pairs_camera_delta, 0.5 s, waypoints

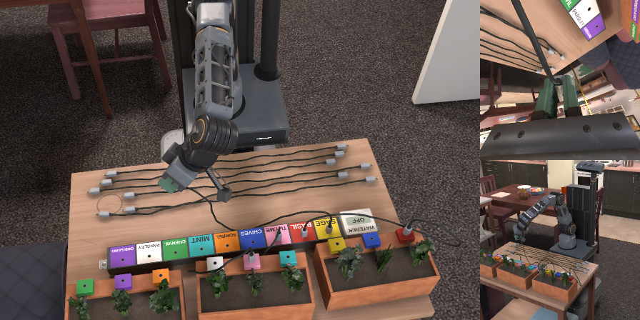R -151 47 1155, -54 50 67, -33 61 -72, 12. Base. Camera 1886, 0 -61 -79

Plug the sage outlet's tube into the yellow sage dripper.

position x=+154 y=-32 z=-51 rotation rx=-16.4 ry=+29.5 rz=-2.4 grip=-12 | base forward=+0 left=+0 turn_left=+0.0
